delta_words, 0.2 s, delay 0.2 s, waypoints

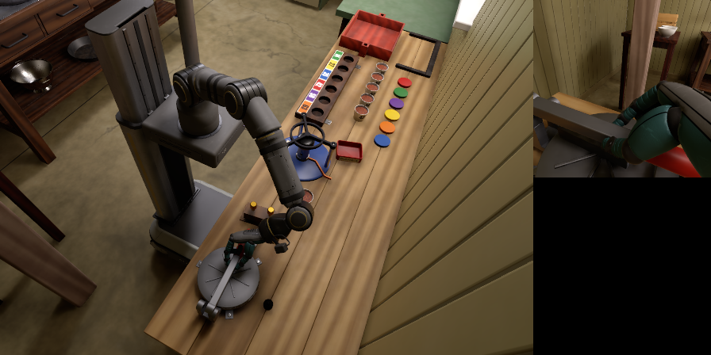R -35 819 307, -32 74 -59, -91 -8 40, 6, tips 14 25 104, 15 50 105, 5 38 53. Base. Camera 908, 5 82 58, 100 -6 0

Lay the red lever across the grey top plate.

R left 2 down 1 away 2 cw 1 tipright 1 close 6t503521492i502479490m500500500 B500500500
